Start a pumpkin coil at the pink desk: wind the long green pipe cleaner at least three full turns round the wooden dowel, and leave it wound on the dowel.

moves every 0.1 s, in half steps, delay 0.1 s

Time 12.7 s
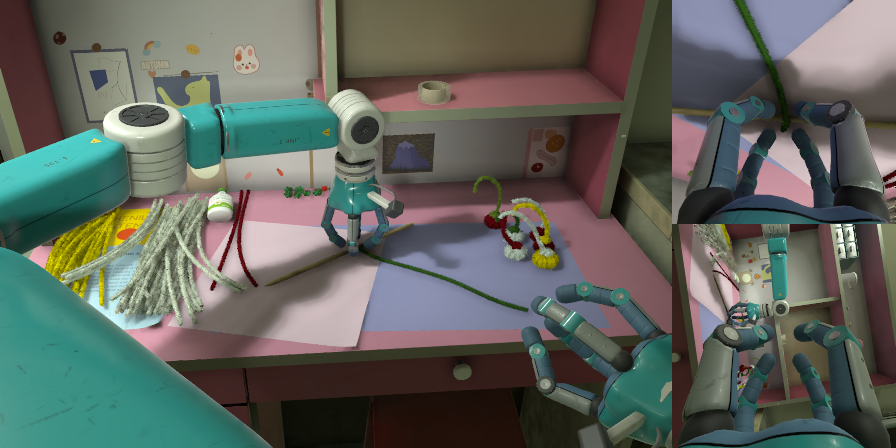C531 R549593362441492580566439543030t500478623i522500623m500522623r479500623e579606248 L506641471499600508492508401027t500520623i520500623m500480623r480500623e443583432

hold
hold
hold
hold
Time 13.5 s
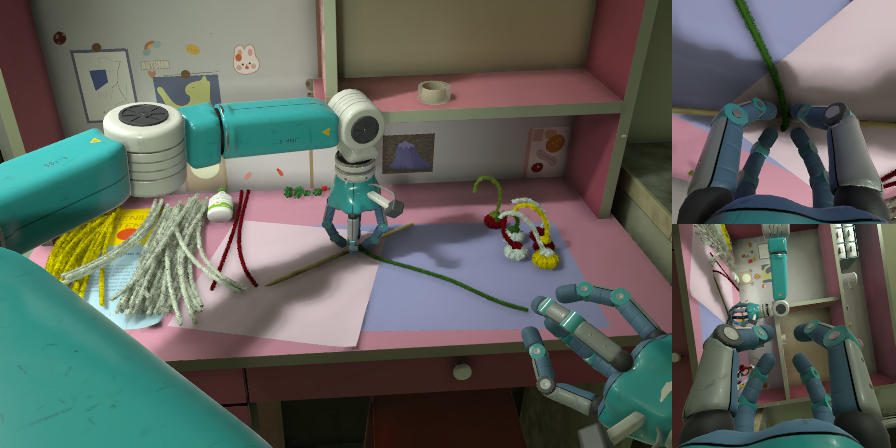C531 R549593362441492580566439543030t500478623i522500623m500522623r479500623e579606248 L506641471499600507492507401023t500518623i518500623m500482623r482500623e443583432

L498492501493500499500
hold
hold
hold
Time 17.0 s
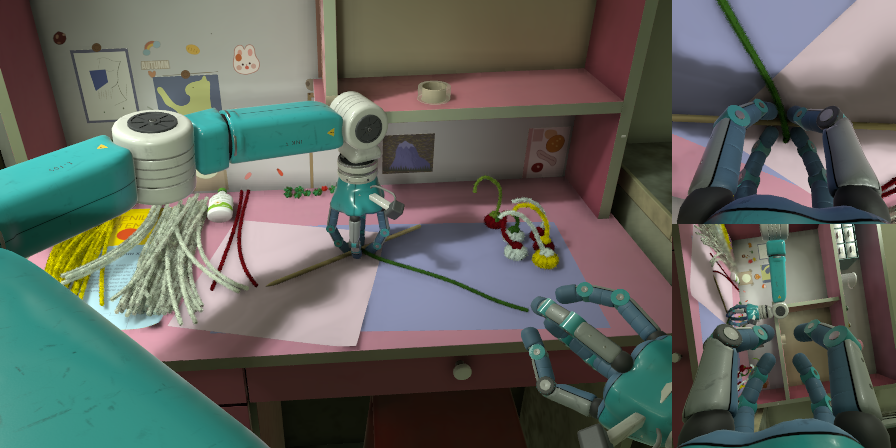C531 R548593362441492580566439543030t500478623i522500623m500522623r479500623e579606248 L508643469501600500486501401016t500513623i517500624m500483624r483500624e446585430

Lt500496500
hold
L497510499t500490494i486500493m500515493r514500493
Lt500481487i473500483m500528482r527500483
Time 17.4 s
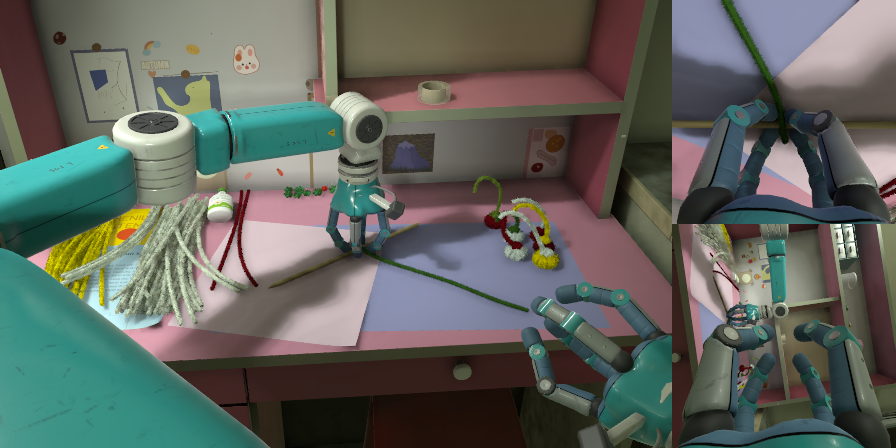C531 R548593362441492580566439543030t500478623i522500623m500522623r479500623e579606248 L508643468501600500486500401014t500509624i516500623m500483623r483500623e446585430

Lt500476481i467500474m500535473r533500475
Lt500479483i471500477m500529477r529500477
L496508502t500483488i476500483m500524482r525500482
Lt500482488i475500482m500525481r525500481
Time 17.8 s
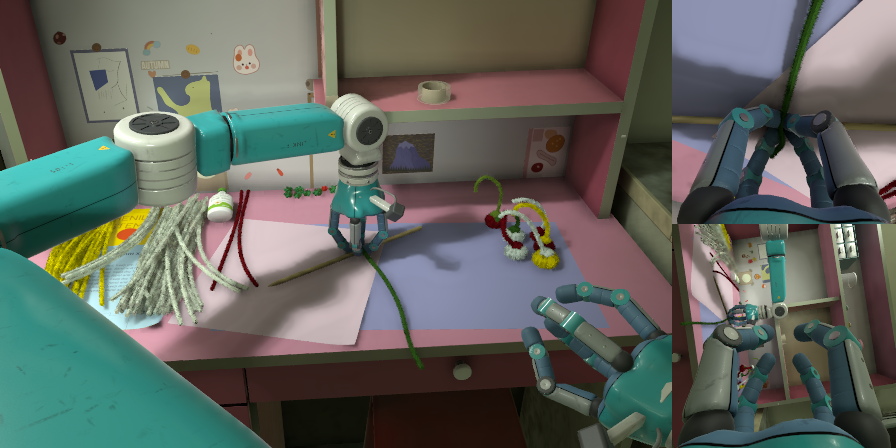C531 R549593362441492580566439543030t500478623i522500623m500522623r479500623e579606248 L508643468500600500486500401001t500505620i509500620m500490620r489500620e446585430

L497508499t500482487i474500481m500526480r526500480
L497510499t500481486i474500479m500527478r527500479
Lt500480485i473500478m500528477r528500477
hold
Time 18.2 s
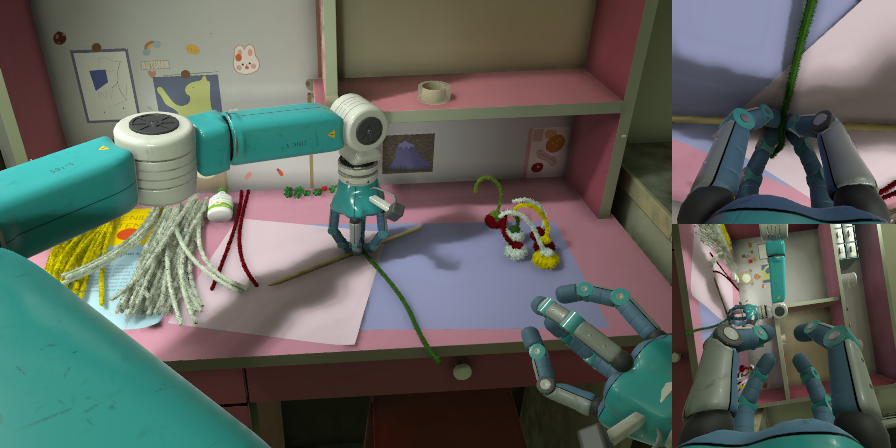C531 R549593362441492580566439543030t500478623i522500623m500522623r479500623e579606248 L508643469500600500486500401001t500505620i509500620m500491620r489500621e446585430

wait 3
L499502498
L498494496
L498486496
L498480496
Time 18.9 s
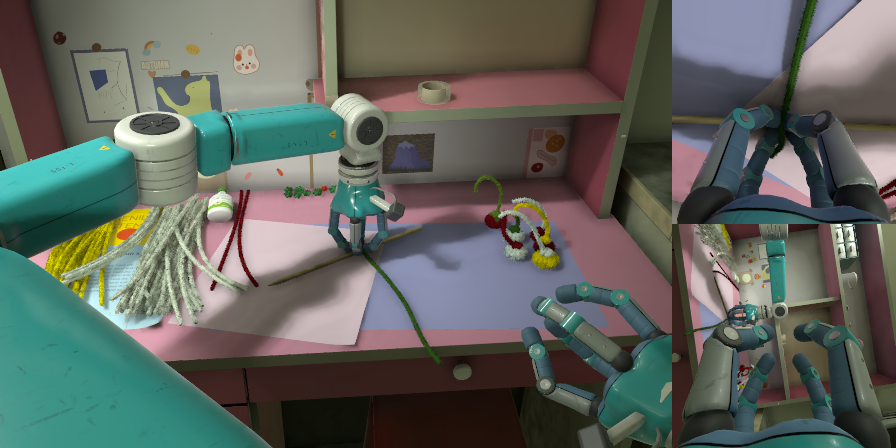C531 R549593362441492580567439543030t500478623i522500623m500522623r479500623e579606248 L508643468500600500486500401001t500505620i509500620m500491620r489500621e446585430

L500474496
L500470496
L500470496
L498476496
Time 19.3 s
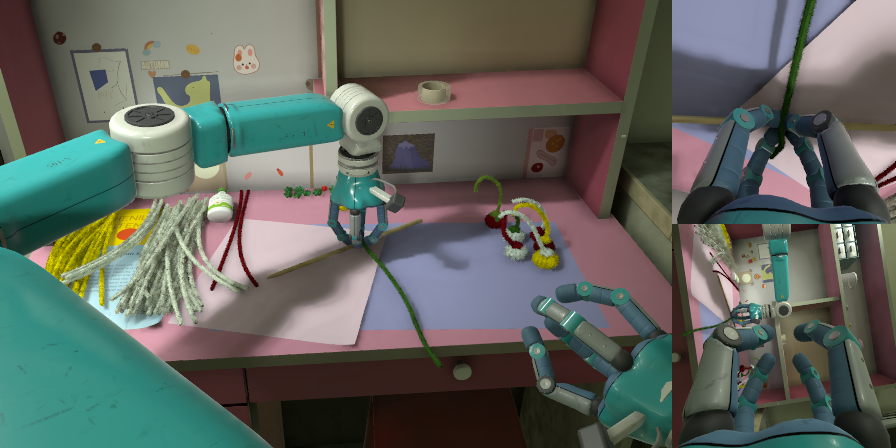C531 R549593362441492580566439543030t500478623i522500623m500522623r479500623e579606248 L508639468500600500486500401001t500505620i509500620m500491620r489500621e445583431

L498484496
hold
hold
hold
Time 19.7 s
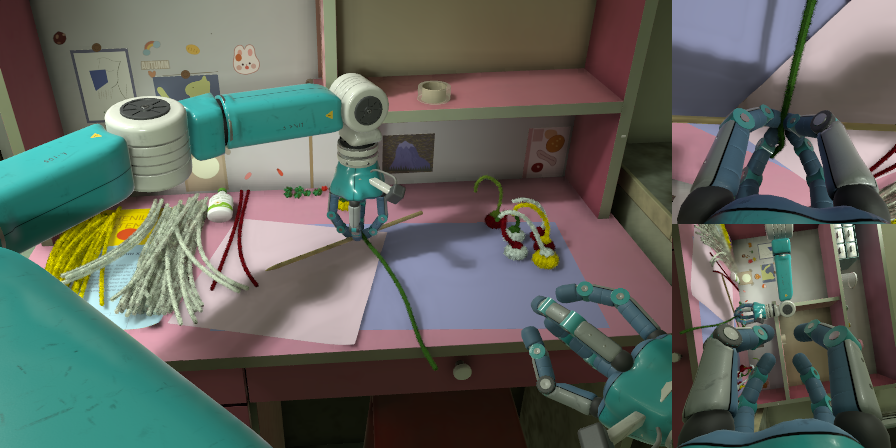C531 R549593362441492580566439543030t500478623i522500623m500522623r479500623e579606248 L508635467500600500486500401001t500505620i509500620m500491620r489500621e444581431

R487538518507500508500e484568525 L499472489
R477576538512498514500e460632547 L500444479500498500500
R476582540515498515500e444640551 L498424471500494500500
R480566534511500512500e442612543 L493414467500492500500
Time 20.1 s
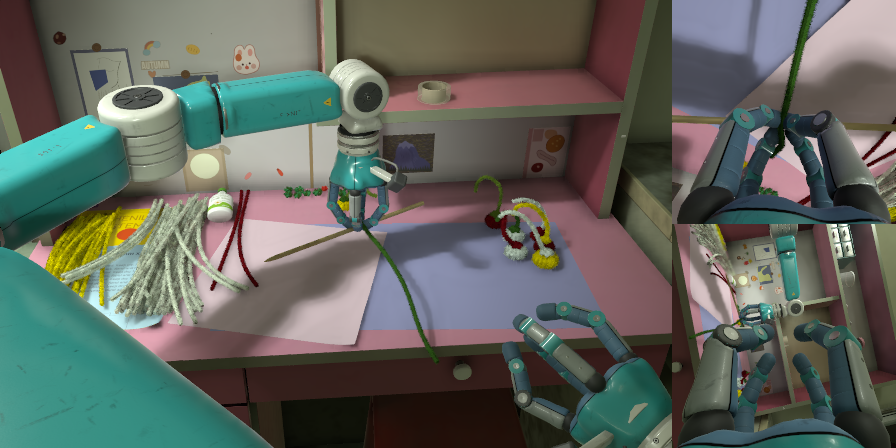C531 R546604367441483579570441540030t500478623i522500623m500522623r478500623e575620253 L508628464500600500488500401001t500505620i509500620m500491620r489500621e443578432

R485538519e462564526 L488410466500492500500
R496512505501500502500e486520508 L487408464500492500500
Re497500499 L486408462500494500500
L484412463500494500500
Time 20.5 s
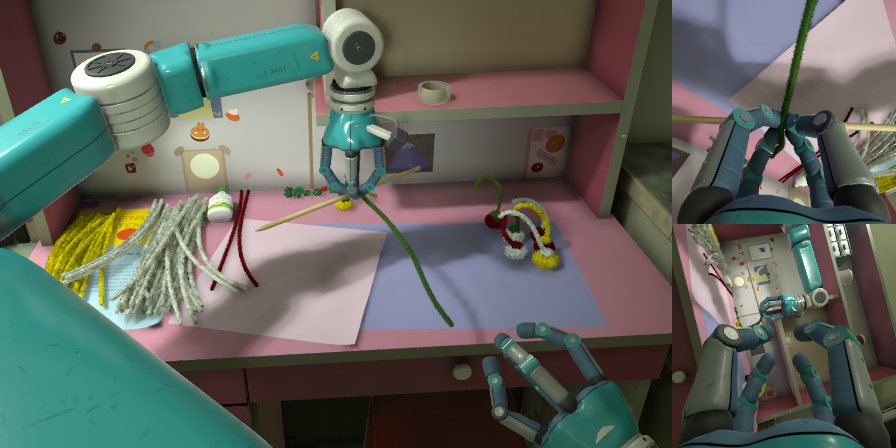C531 R544611371442478578573443538030t500478623i522500623m500522623r478500623e566635259 L506609457500600500493500400001t500505620i509500620m500491620r489500621e438568434

L482412462500492500500
L480414463500492500500
L482420467500494500500
L484432470498494501500e489454488
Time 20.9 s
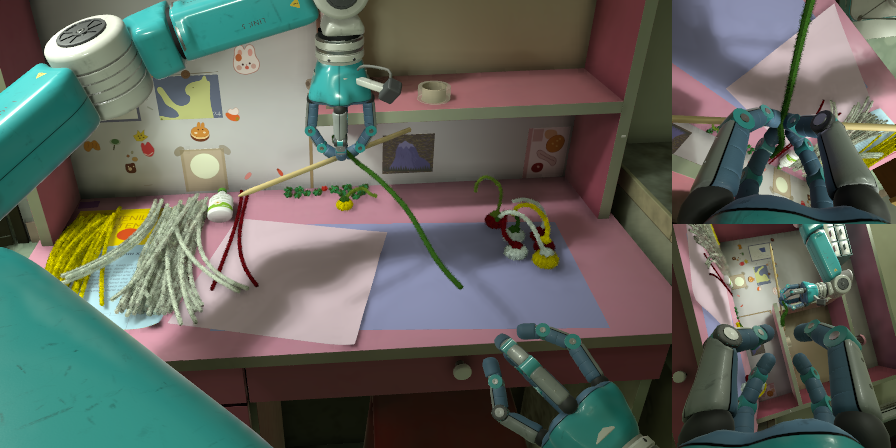C531 R544611371442478578573443538030t500478623i522500623m500522623r478500623e566635259 L502591449501600501499501400001t500505620i509500620m500491620r489500621e434558433

L487448475e492460489
L490462482500496500500e492470490
L493480492e493484495
hold
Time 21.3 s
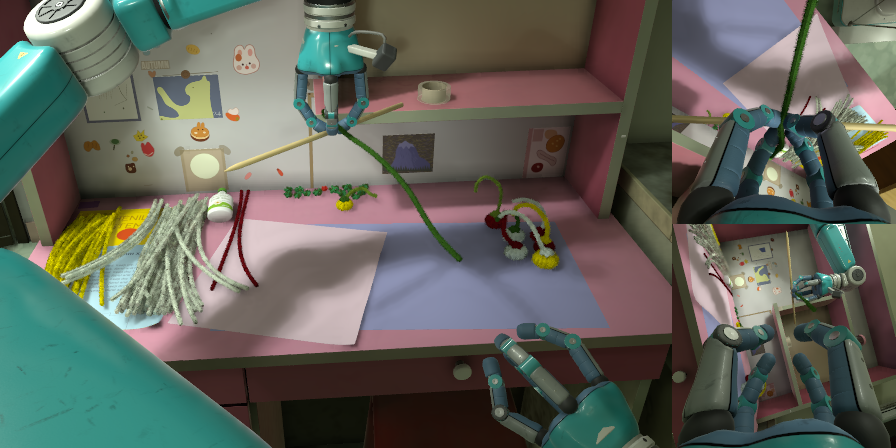C531 R544611371442478578573443538030t500478623i522500623m500522623r478500623e566635259 L499581444500600500502500400001t500505620i509500620m500491620r489500621e431550431

hold
hold
hold
hold
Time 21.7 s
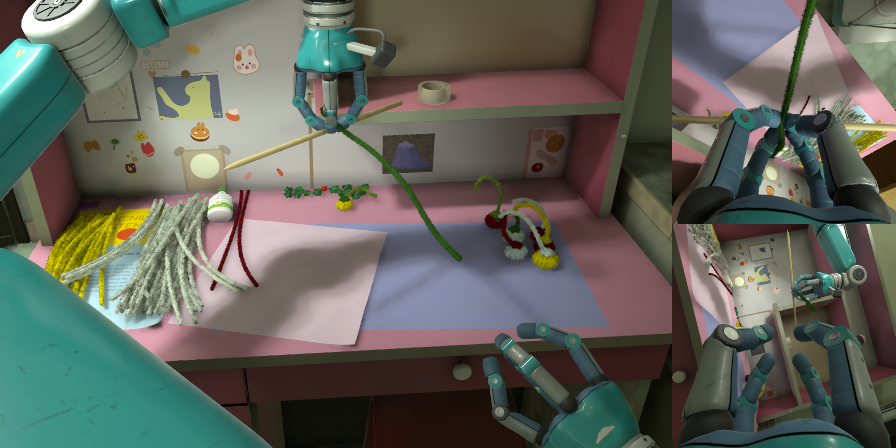C531 R544611371442478578573443538030t500478623i522500623m500522623r478500623e566635259 L499581445500600500502500400001t500505620i509500620m500491620r489500621e431549431

hold
hold
hold
hold
